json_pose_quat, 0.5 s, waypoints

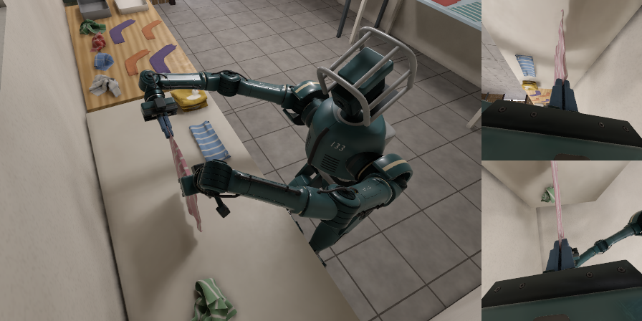R 602 -217 1203, 0 92 -40, -99 -5 -12, 2. L 598 17 1211, 11 -57 -81, 99 0 14, 2. Base. Camera 693 488 1879, -29 -57 -77, -90 44 1
{"right": {"position": [0.602, -0.217, 1.203], "rotation": [0.413, -0.629, 0.552, 0.360], "gripper": 0.002}, "left": {"position": [0.598, 0.017, 1.211], "rotation": [0.260, 0.689, 0.656, -0.165], "gripper": 0.002}, "base": [0.000, 0.000, 0.000]}

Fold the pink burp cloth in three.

{"right": {"position": [0.592, -0.220, 1.177], "rotation": [0.430, -0.627, 0.536, 0.367], "gripper": 0.005}, "left": {"position": [0.587, 0.022, 1.185], "rotation": [0.261, 0.690, 0.655, -0.164], "gripper": 0.000}}
